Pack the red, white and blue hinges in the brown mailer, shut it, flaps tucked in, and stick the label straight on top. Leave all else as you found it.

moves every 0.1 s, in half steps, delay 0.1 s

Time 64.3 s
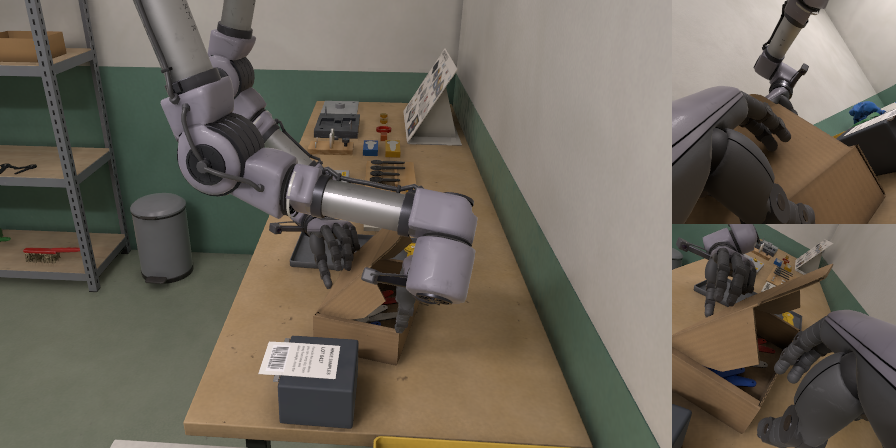C526 R526631434489596525521477595047t515515624i523577626m505577625r489540566l473538559e460565428 L499640478522560423468579552065t515493624i524413625m505413625r489460566l473462560e444566550

R504444460505492461500
R517442477505494461500
R531444495505498461500 Lm500500501
R539448514506498461500
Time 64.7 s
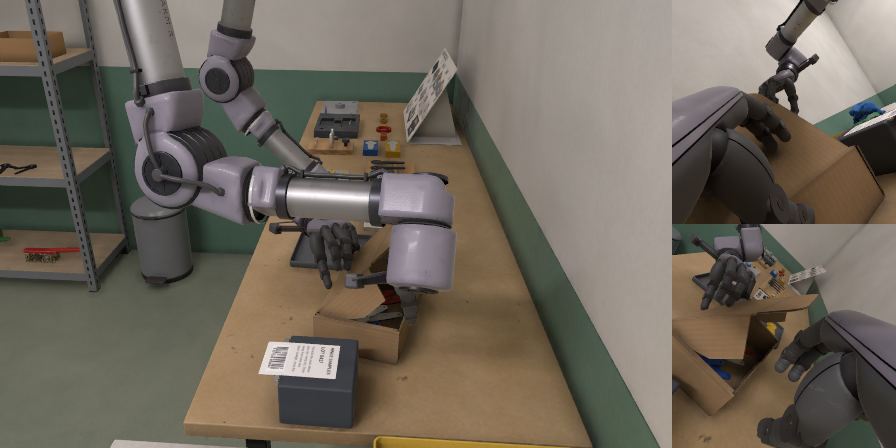C526 R528619426514595528509470595047t515516624i523578626m505578625r489540566l473538559e450566420 L499640478522560423468579552065t515493624i524413625m505414625r489460566l473462560e444566550

R536456526506496461500
R531466538506496461500
R524474546506496459500
R518482552505496461500
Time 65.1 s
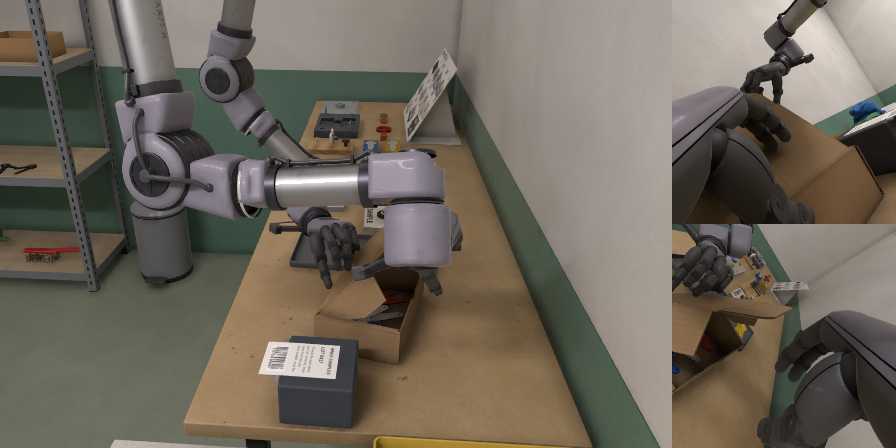C526 R536609431539586533498465594047t515516624i523578626m505578625r489540566l473538559e446566420 L499640478522560423468579552065t515493624i524413625m505413625r489460566l473462560e444566550

R514488553505496461500
R512490557505494461500
R508494559506494459500
R508496559505494461500
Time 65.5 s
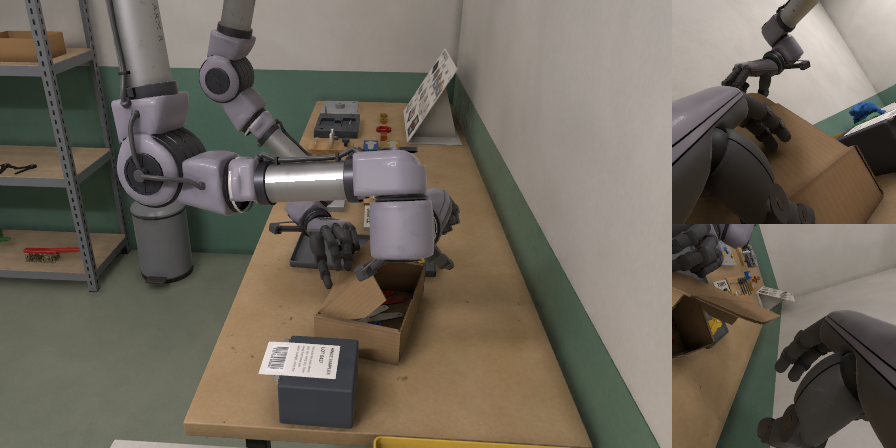C526 R540606442560571537485464592047t515516624i523578626m505578625r489540566l473538559e442568427 L499640478522560423468579552065t515493624i524413625m505413626r489460566l473462560e443566550

R504500559506494463500
R497508554504496469500
R486520543503496476500
R483526527502498486500
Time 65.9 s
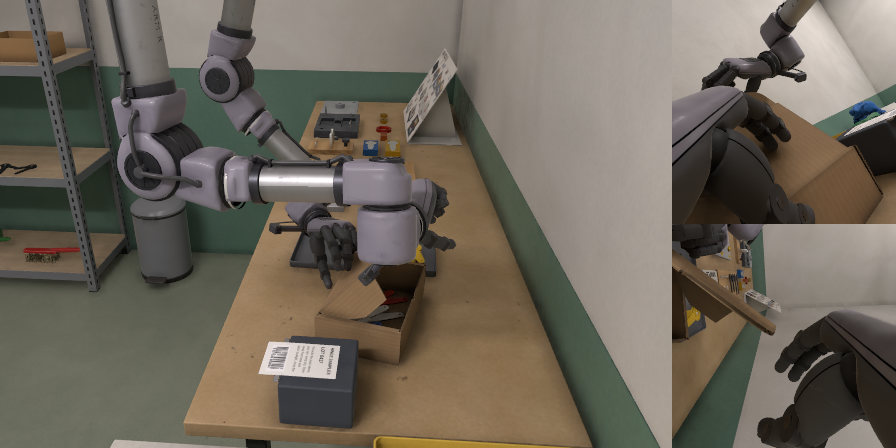C526 R541605454574552542472467590047t515516624i523578626m505578625r489540566l473538559e439569435 L499640478522560423468579552065t515493624i524413625m505413626r489460566l473462560e443566550

R484522513
R488514504
hold
hold
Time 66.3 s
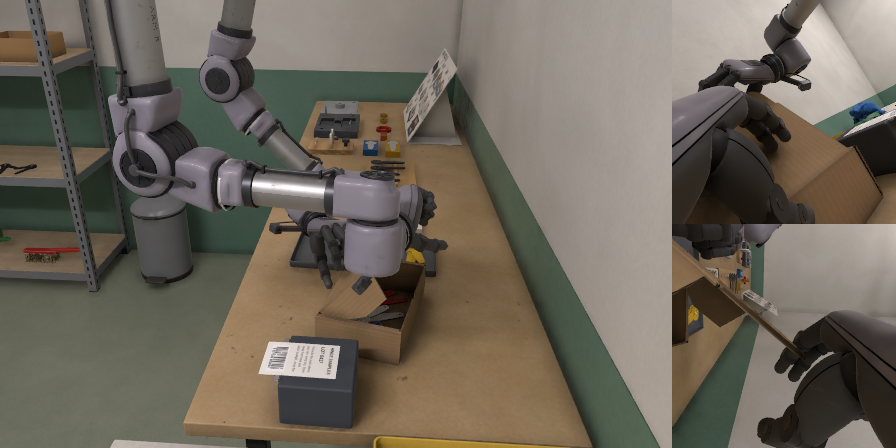C526 R539608458577547543470467590047t515516624i523577626m505578625r489540566l473538559e437569437 L499640478522560423469579552065t515493624i524413625m505414625r489460566l473462560e443565550

hold
R502518499i500502499 L503502501
R512526496499498503500 L504500500
R518530495 L507500501
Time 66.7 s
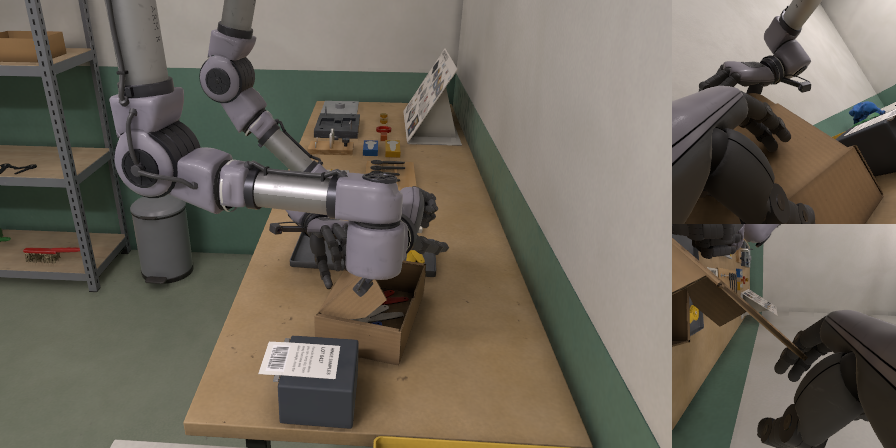C526 R540610458577547543470467589046t515516624i523576625m505578625r489540566l473538559e438569437 L499640478522560423469579552065t515493624i524413625m505414625r489460566l473462560e444566550

R520528494499500503500 L507500501
R521528496i500503500 L505502502
R521526496499500503500 L505500502m500499499
R516524496500500504500i500502501 L504500500
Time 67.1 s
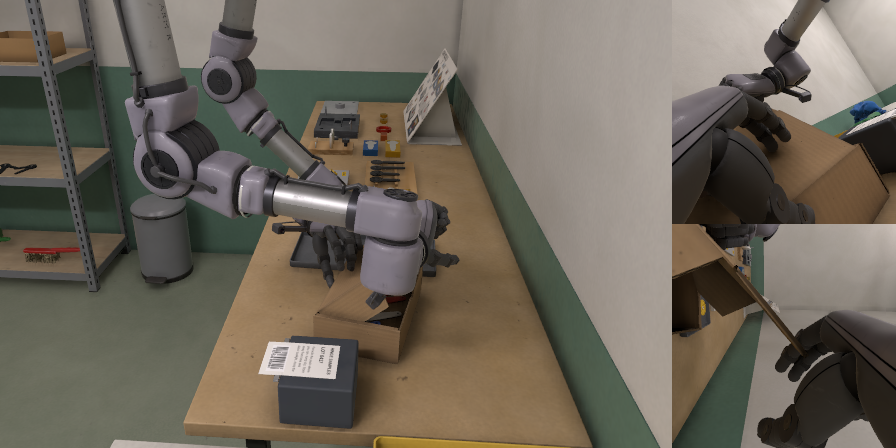C526 R544615457576548544471465589047t515516624i523578625m505578625r489540566l473538559e445569435 L501640478522560423468579552065t515493624i524413625m505414626r489460566l473462560e444566550

R510524497501500506500 Lm500499500
R506524499501500506500
R502524499500500509500i500499500
R498526501
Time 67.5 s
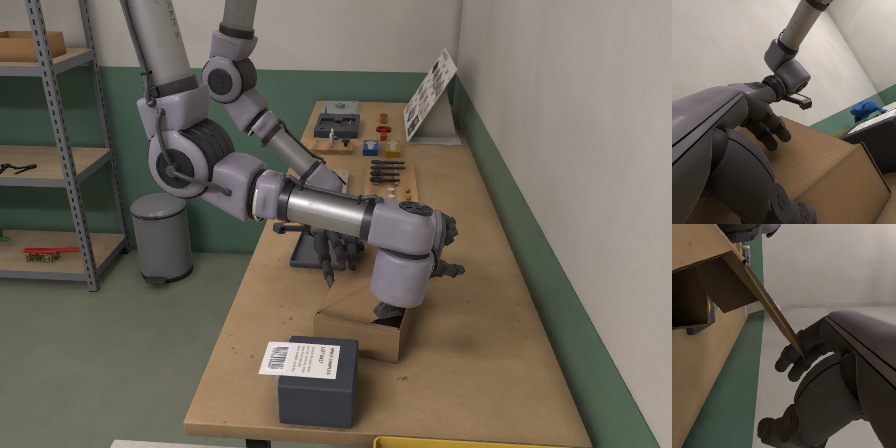C526 R547619456574551545472463588048t515516624i523579626m505578625r489540566l473538559e450568434 L501640478522560423468579552066t516494624i524413625m505413625r489460566l473462560e445566550

R492524502501500506500 Lt498499500
R487524505i500502500 Lt497498500
R484524504
R480524506498498501500 Lt496497500
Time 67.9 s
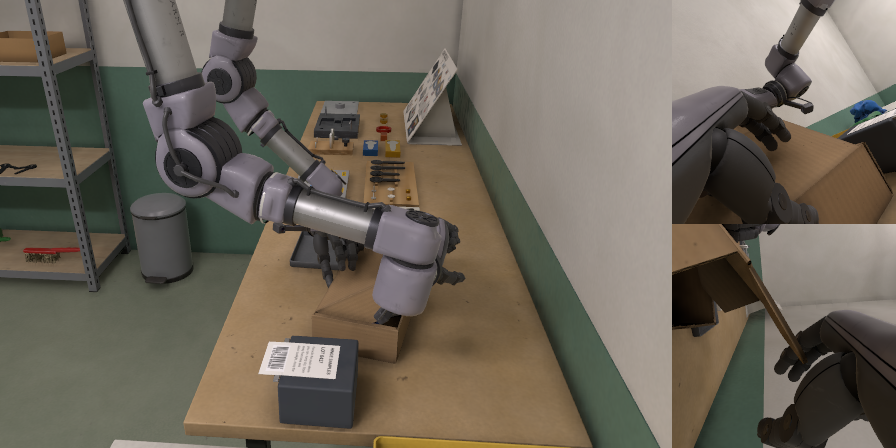C526 R547622456572553545474461588046t515516624i523575625m505578625r489540566l473538559e453567433 L501640478521560423468579553067t518495624i524413625m505413625r489460566l473462560e444566550

R478526505497498504500i500505500 Lt495496500
R478530505501498511500 Lt493495500
R475534504505498518500i501506500 L507500496499500498500t492494500
R475538504507498526500i501507500 L511500494500500500500t490493500
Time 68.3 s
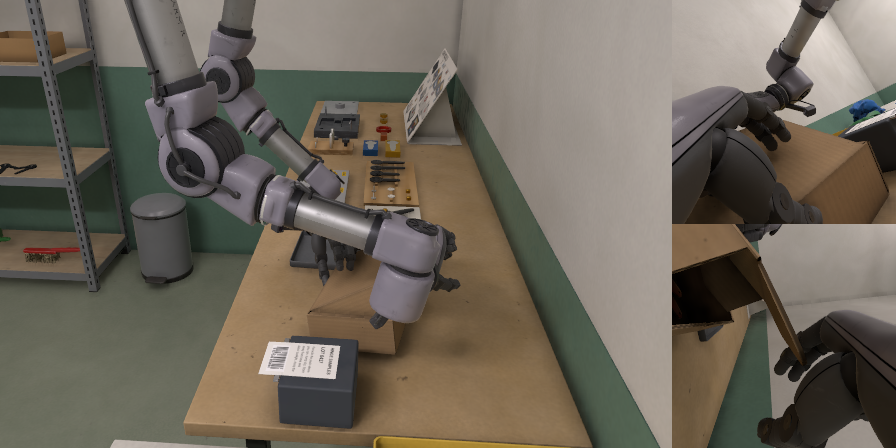C526 R546626457569556546476458587046t515516624i523575625m505578625r489540566l473538559e454567433 L500641479521561423467578553069t520497624i524413625m505413625r489460566l473462560e444566551

R471542506507498530500 L512500494501500502500t489491500
R471542506508498532500i501507500 L514500493501500502500t487490500
R475538504509498529500 L512502494501500502500t488490500m500502500
R481526503506498520500 L509502495501500502500t497494500i500503500m500503500
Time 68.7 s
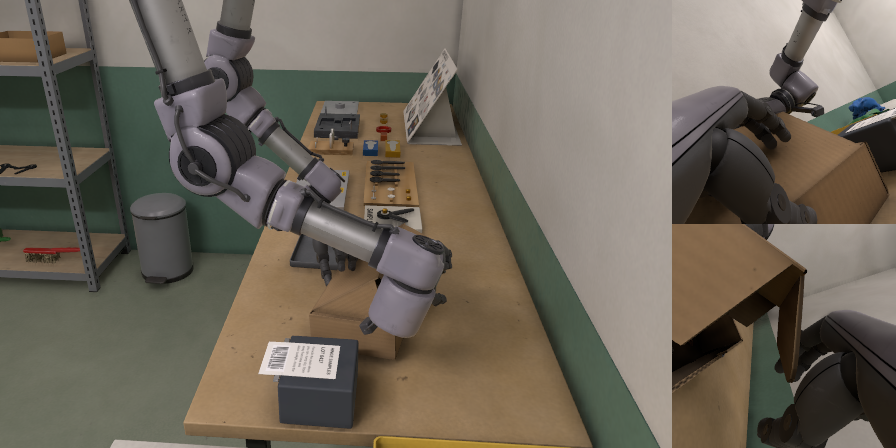C526 R541634458556566550486448584047t515516624i523578625m505578625r489540566l473538559e458566432 L501641478519562424464577553068t514494624i524413625m505410625r489460566l473462560e443565551

R489510501502498508500 Lt502492500i500505500m500505500r500500498l500500498
Lt503490500i500506500m500507500r500500497
Lt502493500i500503500m500505500l500500497
R498500501 Li500503500m500506500r500500497
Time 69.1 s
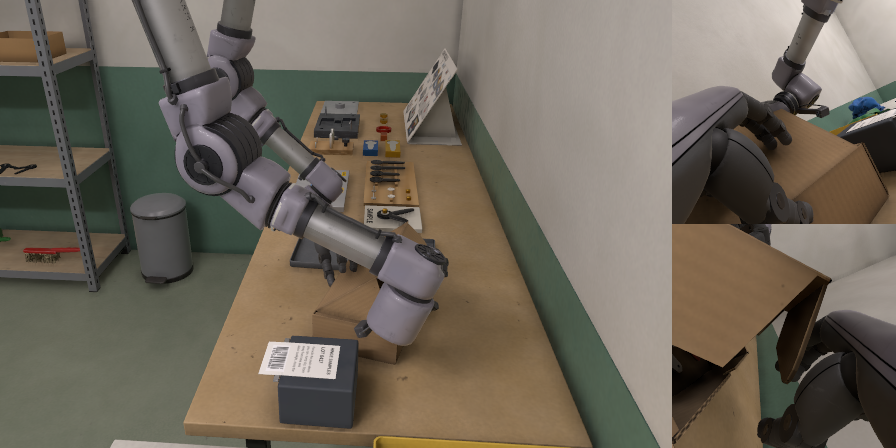C526 R540636458552568551489446583048t515516624i523579625m505578625r489540566l473538559e460566431 L501641478519562424464576554061t515490624i524418625m505411625r489460563l473462558e443566550

R496502502499498503500i500503500 Lt500497500i500500501m500505500r500500497l500500498
R489508501494492514500 L504504498502500504500t500499500m500504500r500499498l500499498
R481514503489488526500i500502500 L504504498504500507500i500499500
R478514505487486532500 L501506497504500507500i500499500r500499501l500499500
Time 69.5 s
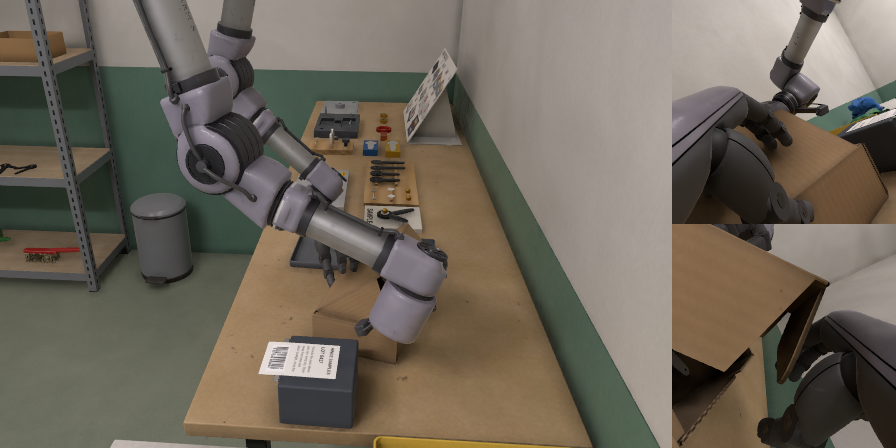C526 R539637458546573551490448585048t515516624i523580625m505578625r489540566l473538559e461565432 L501641478518563424463576554060t516490624i524419626m505411625r489460560l473462555e443566550

R475514504486484534500 L501508497505500509500t499500500m500503500r500500502l500500501
R478514500486484534500i500501500 L501508497504500512500m500504500r500500502l500501502
R482512500485482535500 L503508496505498513500t500502500i500496500m500504501r500501502
R491510500484482533500 L503510496506500515500t500503500i500495500r500501504l500501504
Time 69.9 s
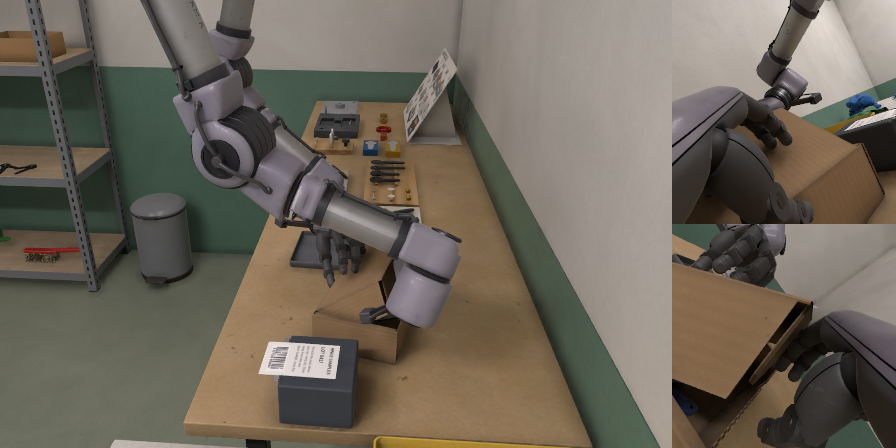C526 R534640459523585547492454588048t515516624i523579625m505578625r489540566l473538559e465564435 L501641478514564425459573555061t515490624i524418626m505410625r489459562l473462556e443565550

R499506498484484531500i500501500 L504510495507500519500m500504501
R504506495485490528500i500501500 L507512496509500522500m500506501l500500502
R506508495486496525500 L506512495511500526500
R509510495491506518500 L508514494513500529500m500507501
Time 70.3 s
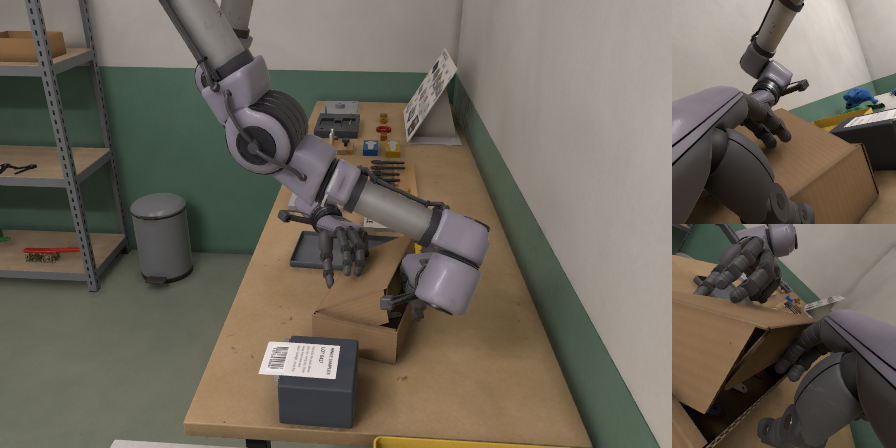C526 R534642458502592538493462592047t515516624i523577625m505578625r489540566l473538559e476560436 L502642478506568427451566557067t515493624i524413626m505409625r489460566l473462560e442565549

R507508496495512512500 L506514495514500531500m500508501
R502506495498510505500i500504500 L504514495512498523500m500508501
R497502499499504503500 Lm500508501
Ri500505500 L498512501505500504500
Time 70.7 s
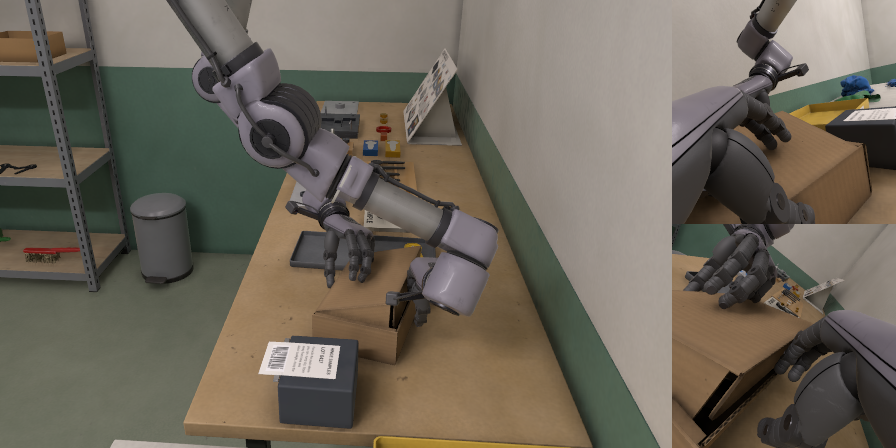C526 R535644457498594535502465594046t515516624i523576625m505578625r489540566l473538559e481557435 L503642477496572430442555560066t515493624i524413626m505411625r489460566l473462560e441565546

Lm500508501
Ri501506500
R496498502
R506484499502500499500 L498512501506500508500m500508501
R518470500503502496500i501507500 L501512502506500511500m500509500
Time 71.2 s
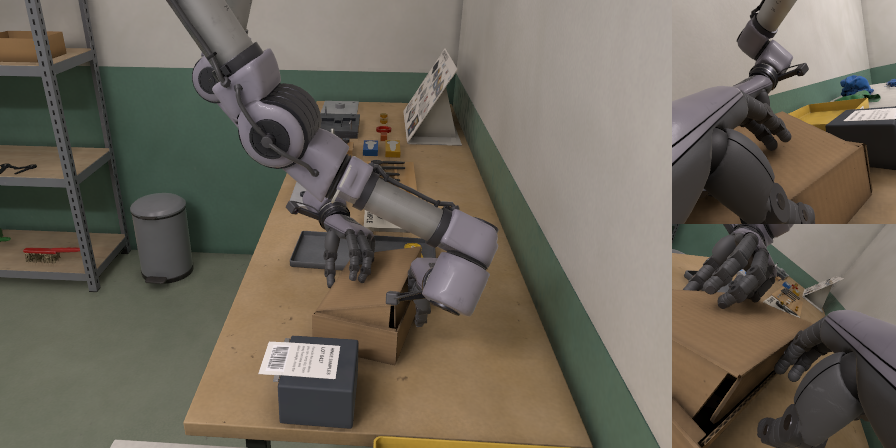C526 R535644457498594535502465594046t515516624i523576625m505578625r489540566l473538559e480557435 L503642477495572430442555560065t515493624i524413626m505412625r489460566l473462560e441565546

R513456511504508491500 L500510500506500511500
R499446528508514485500i500499500 L500508500506500511500
R481442541512518480500i500496500
R478438545513520477500 Lm500506499
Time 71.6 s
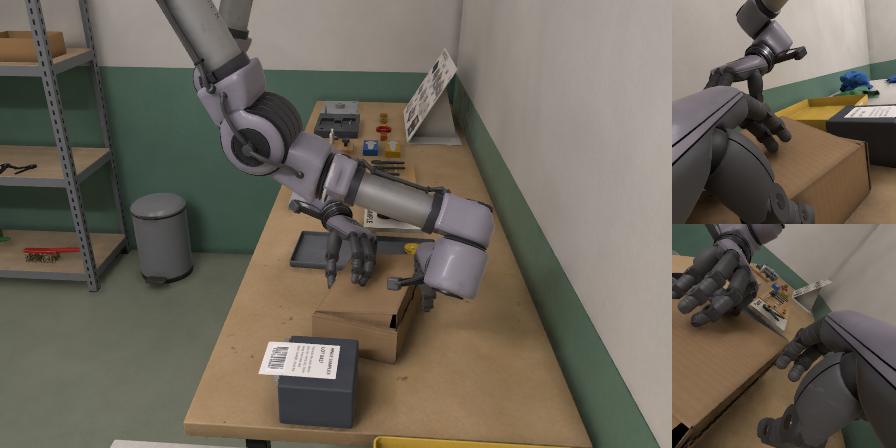C526 R538636459505593538505462592049t515516624i524582625m505578625r489540566l473538559e471562439 L504643477491573432439550561064t515493624i524413626m505415626r489460566l473462560e441565545

R473450543513520477500i500497500
R464468544512518480500 Lm500505499
R459496535507512487500 L497506504503500505500
R465520523503504494500 L499506503506500511500
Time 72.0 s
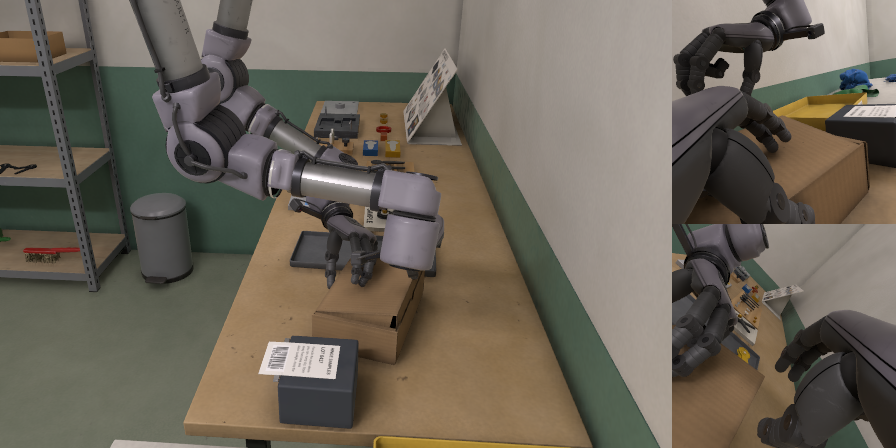C526 R533626468524587543510453588047t515516624i523578625m505578625r489540566l473538559e451567448 L504643477491573432439549562064t515493624i524413626m505415626r489460566l473462560e441565545

R479534511 L501506502506500512500m500505499
R492536502 L503504501506498512500
R504532498 L501504502505498513500
R505530497 L501504502506500515500
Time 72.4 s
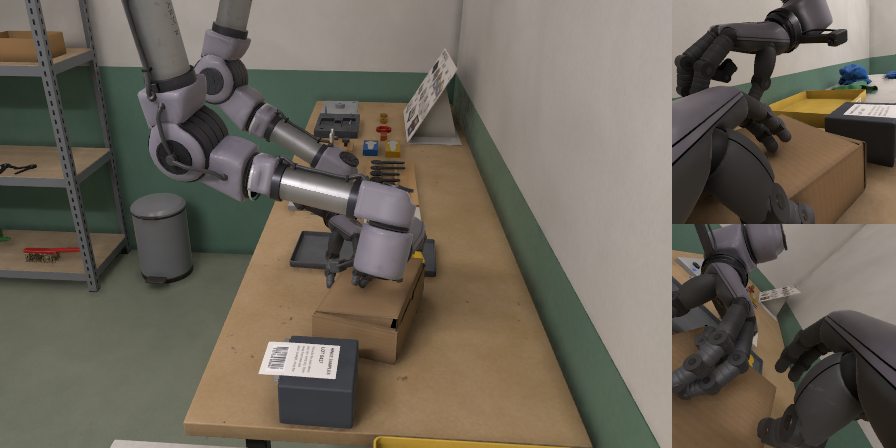C526 R528630471527586544511452587047t515516624i523578625m505578625r489540566l473538559e446568449 L504643477486574434436544563064t515493624i524413626m505414625r489460566l473462560e441565543

R505528497 L501504502507500514500m500503500
R504528498 L501504502506500512500
R504526498 L501506502505500509500
R503524501 L500504500503500505500
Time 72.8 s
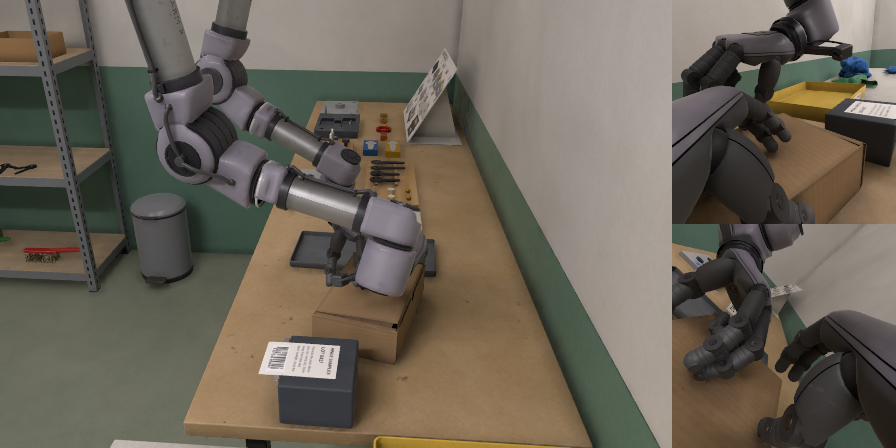C526 R529637470527586544510452587046t515517624i523578625m505578625r489540566l473538559e450568447 L504644477479574436432536564064t515493624i524413626m505415625r489460566l473462560e441565542

R501518502 Lm500500501
Rt500498500 L498500501m500497501
Lm500496500
R499504503t500495500
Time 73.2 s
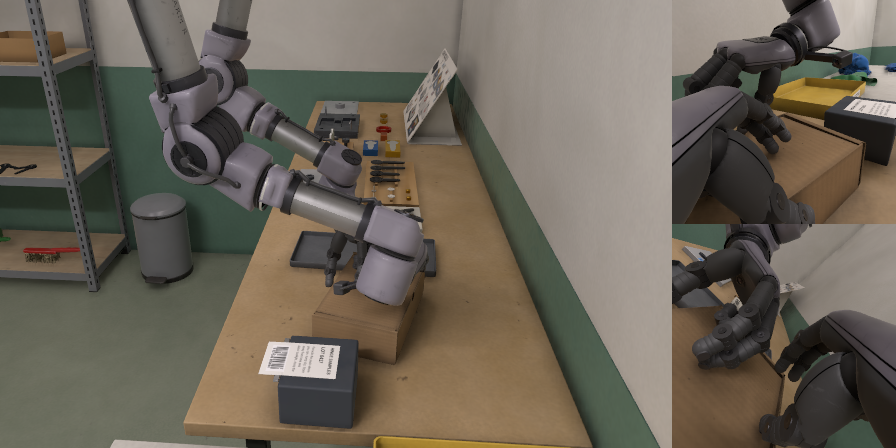C526 R529640470527586544511452587044t515519624i523578625m505578625r489540566l473538559e452567446 L504644477478574437431534564063t515493624i524413626m505416626r489460566l473462560e442565541

hold
Rt500494501
R499498503t500499501i500498500m500498500
R500478500t500503501i500495500m500495500
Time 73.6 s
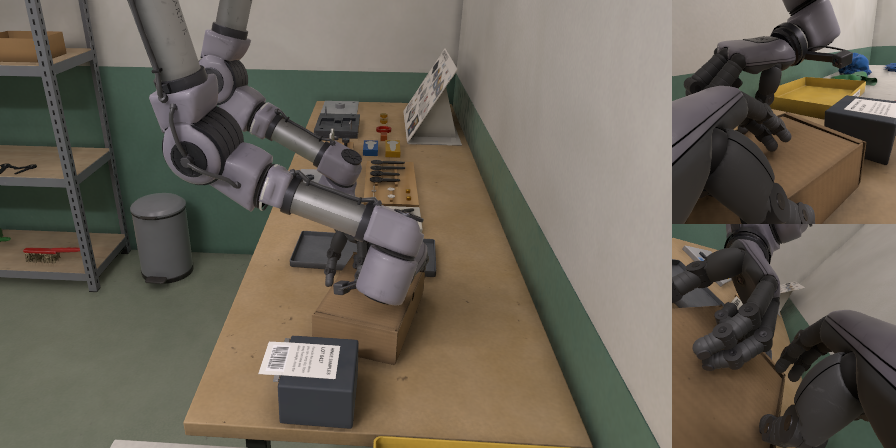C526 R529640470527586544511452587044t515519624i523578625m505578625r489540566l473538559e452567446 L504644477478574437431533564065t515493625i524413626m505413625r489460566l473462560e441565541

R495458491
R489444470t500504500i500495500m500495500
R479440452t500503500i500498500m500499500
R477442440t500499500i500499500
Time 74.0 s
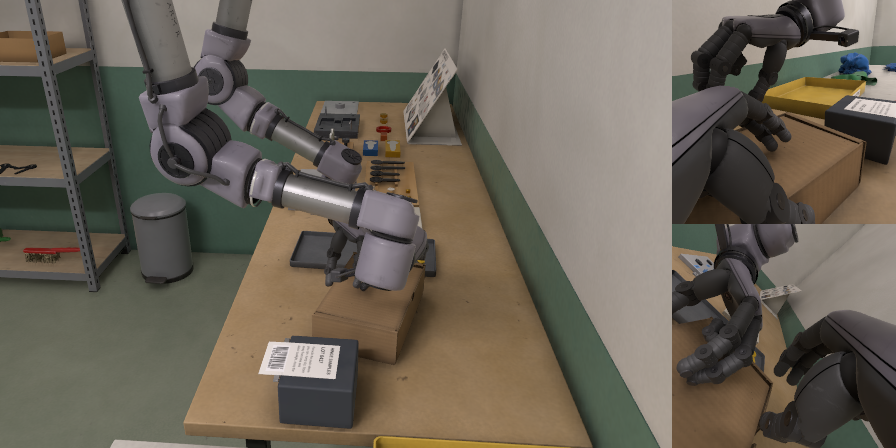C526 R528631467527586544511452587036t515522625i523572625m505572625r489540566l473538559e447568446 L504644477478574437431533564065t515493624i524413626m505413625r489460566l473462560e441565541

R476452441502502504500t500502500i500499500m500499500
R473478453508510516500t500507498i500496499m500496499r500500499l500500499
R473502466514518527500t500501500i500499500m500498500r500499500l500499500
R471514470518524534500
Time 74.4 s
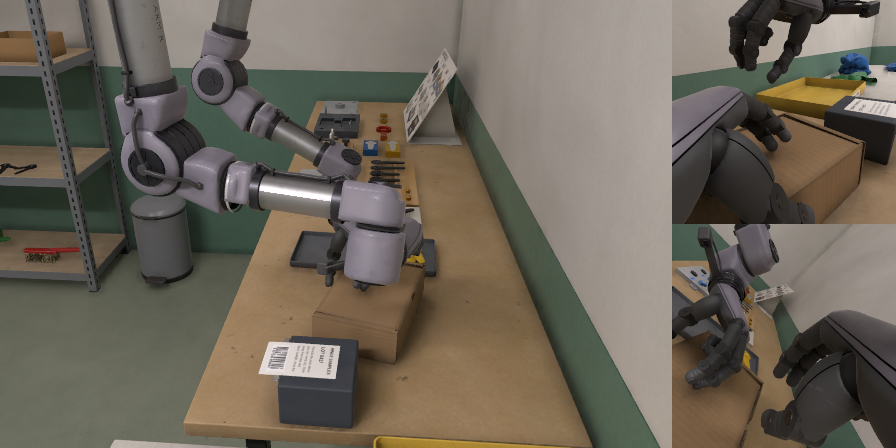C526 R523624456523586545518450585030t515526624i523570625m505570625r489540566l473538559e440569439 L504644477478574437431533564065t515493624i524413626m505413625r489460566l473462560e441565541

R470514468516526535500r500500501l500500501
R468514465518528538500
R467512463520528539500
R467512459521530541500
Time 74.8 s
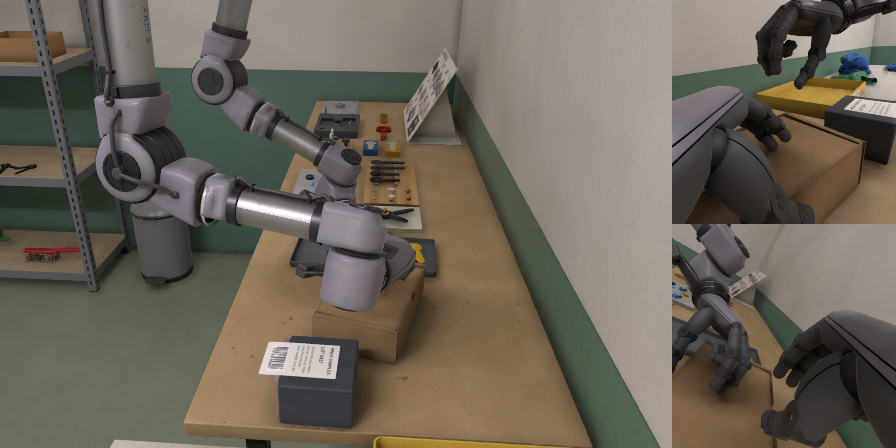C526 R516626450510585553546449573033t515523625i523571625m505570625r489540566l473538560e434569431 L504644477478574437431533564065t515493624i524413626m505413625r489460566l473462560e441565541

R468508456522532543500
R467506454522532543500
R468504451525532543500 L499494503
R470502450525532543500 L494478510
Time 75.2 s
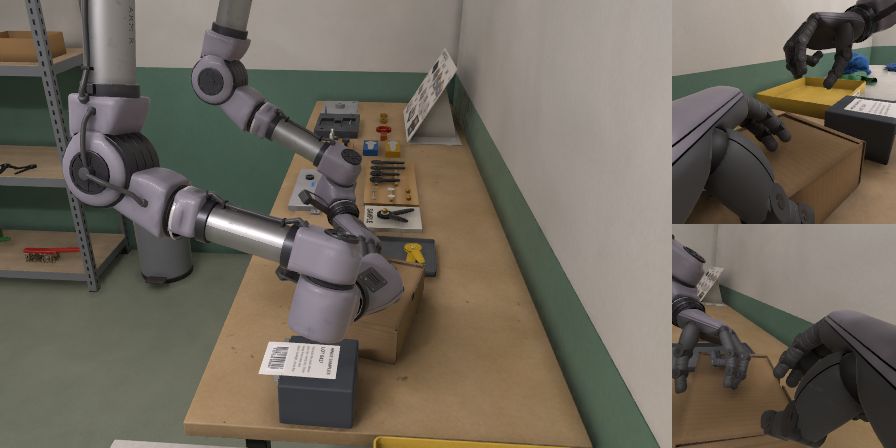C526 R509627441498577564574458552033t515523625i523571625m505570625r489540567l473538560e428567422 L504644477478574437431533564065t515493624i524413626m505413625r489460566l473462560e441565541

R470500448525534543500 L493460522
R473498449526534541500 L502446535
R476496445526536541500 L518438547
R478496446526534541500 L530438550
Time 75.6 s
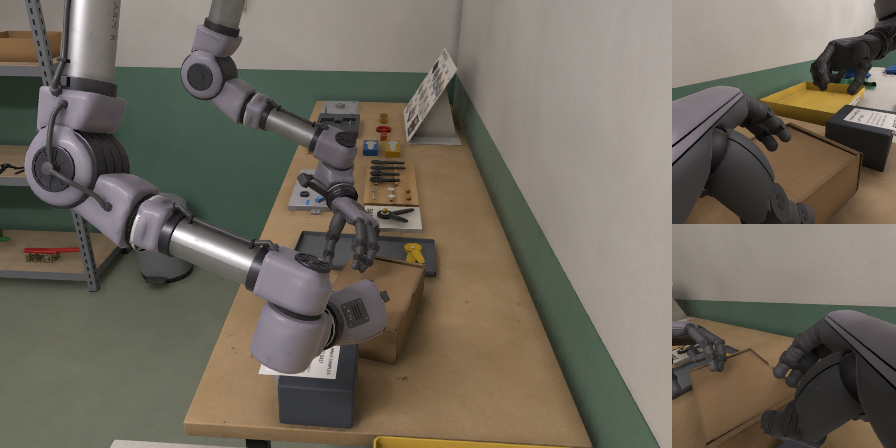C526 R504627432493564576592475529033t515523625i523571625m505570625r489540567l473538560e421564413 L503637481478575437431533564065t515493624i524413626m505413625r489460566l473462560e436563544

R478494441528536540500 L538440550499502498500
R479492439528536540500 L544444540499508494500
R482490435528536540500 L551442532500512487500
R484488431528538537500 L557430531502518478500
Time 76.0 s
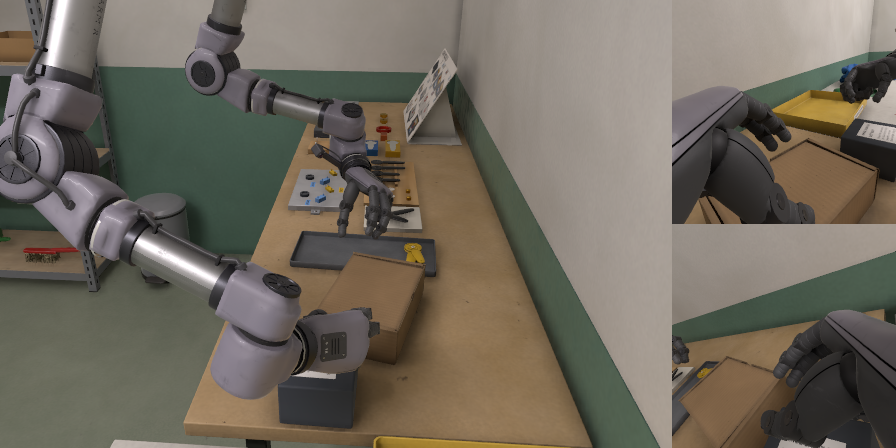C526 R500625419499546589600503499033t515523625i523571625m505570625r489540567l473538560e416559404 L511623492478575438434535566065t515493624i524413626m505413625r489460566l473462560e436563554

R484488431530538536500 L558420533503522476500
R484488431529538534500 L552412531505524475500
R487486428529538534500 L549410529506524477500
R488484425530538532500 L536414526509524477500
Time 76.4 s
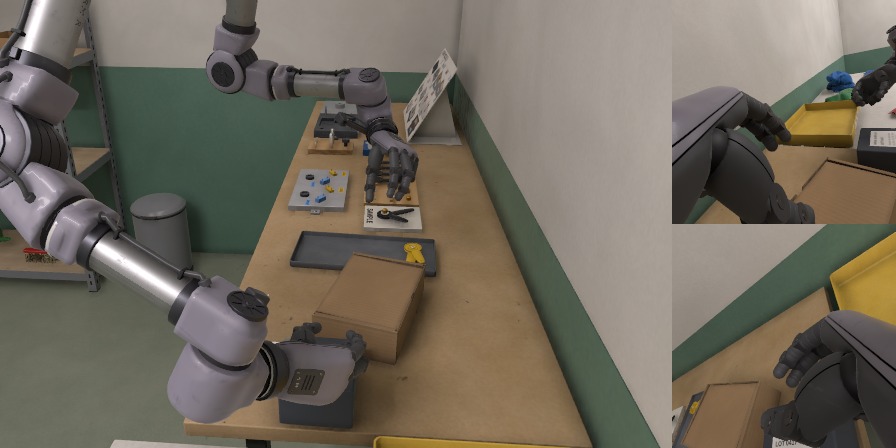C526 R498622406512530595594528479033t515523625i523571625m505570625r489540567l473538560e411553396 L521609498481580443449542575065t515493624i524413626m505413625r489460566l473462560e444564565

R489484422530540532500 L528422524508522480500
R487482419530542532500 L520432521506520481500
R488480416532542531500 L512450514504516487500
R490480415533544528500 L504474507
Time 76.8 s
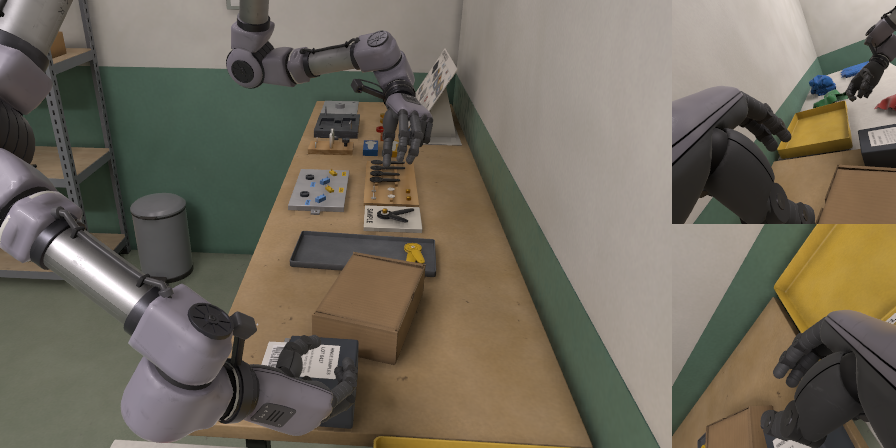C526 R496617388537514592573557462033t515523625i523571625m505570625r489540567l473538560e408546388 L528592504486586451470544585065t515493624i524413626m505413625r489460566l473462560e454563575

R491480414532544526500 L503492501
R489478413531544524500
R488476409533544524500
R490474408533544521500
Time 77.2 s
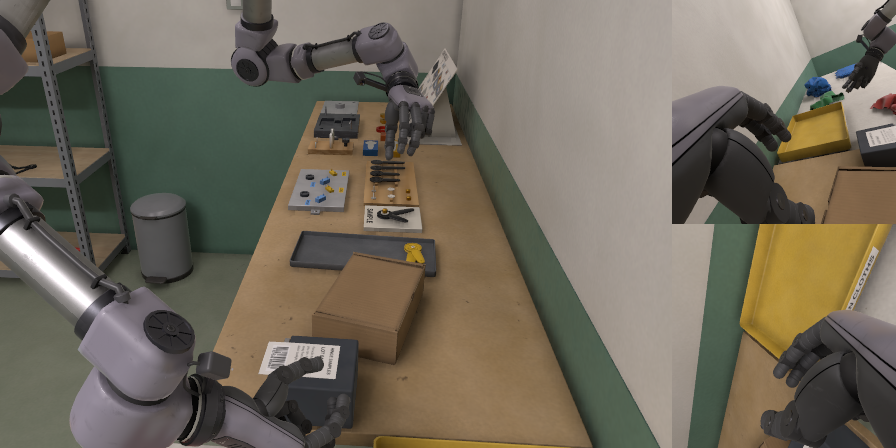C526 R496612370562504578547578458033t515523625i523571625m505570625r489540567l473538560e405538380 L529590504486586452473544586065t515493624i524413626m505413625r489460566l473462560e456562578

R490474408533546521500
R488472407533548519500
R489472406532548517500
R488470407532548515500
